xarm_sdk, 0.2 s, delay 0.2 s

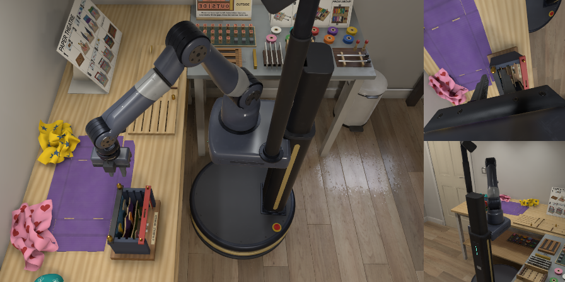R 452 321 246, 1 1 -100, -100 -6 -1, 30. Base. Camera 104 876 1293, 4 -56 -83, -100 -7 0
arm.set_servo_cartesian([451.9, 320.6, 246.1, -179.3, 0.5, -86.7])
arm.set_gripper_position(230)
base.move(0.0, 0.0, 0.0)

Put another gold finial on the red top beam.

arm.set_servo_cartesian([454.2, 201.1, 233.2, -179.4, 0.2, -86.7])
base.move(0.0, -0.2, 0.0)
